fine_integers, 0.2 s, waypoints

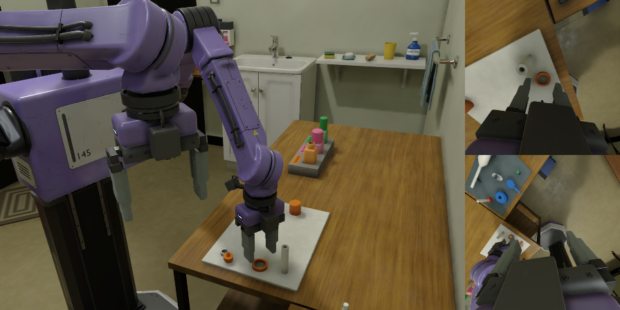R 556 -150 329, 0 0 -100, -36 -93 0, 94. L 517 110 53, 0 0 -100, -31 -95 0, 47. Base. Camera 921 -404 595, -62 66 -43, 74 67 -3
55612,-14969,32914,30873,-5680,-62,9400,51680,10996,5329,-30989,4976,57,4710,0,0,0

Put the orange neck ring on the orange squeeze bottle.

55590,-14971,32923,30874,-5679,-61,9400,51663,10896,4215,-30991,4978,49,4710,-2,-1,3
